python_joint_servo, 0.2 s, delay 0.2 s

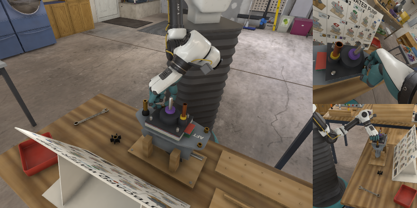R joints 16 1 95 -36 -101 70, 444 -341 192, 0 0 -100, 16 -99 0, 3, tips 17 33 106, 18 58 107, 6 43 73, -10 40 65, -21 40 59. Torso joints 450. Base. Camera 890 -466 562, -77 18 -61, 22 98 1
arm.servo_j([0.283, 0.022, 1.654, -0.632, -1.766, 1.225])
arm.gripper.move(0.003)
arm.move_thumb(0.017, 0.033, 0.106)
arm.move_index(0.018, 0.058, 0.107)
arm.move_middle(0.006, 0.043, 0.073)
arm.move_ring(-0.010, 0.040, 0.065)
arm.move_little(-0.021, 0.040, 0.059)
torso.move(0.450)
base.move(0.000, 0.000, 0.000)

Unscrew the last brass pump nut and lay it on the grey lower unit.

arm.servo_j([0.116, 0.171, 1.902, -0.258, -1.528, 0.704])
arm.gripper.move(0.000)
arm.move_thumb(0.019, 0.041, 0.102)
arm.move_index(0.020, 0.051, 0.104)
arm.move_middle(0.006, 0.043, 0.071)
arm.move_ring(-0.010, 0.040, 0.062)
arm.move_little(-0.021, 0.040, 0.056)
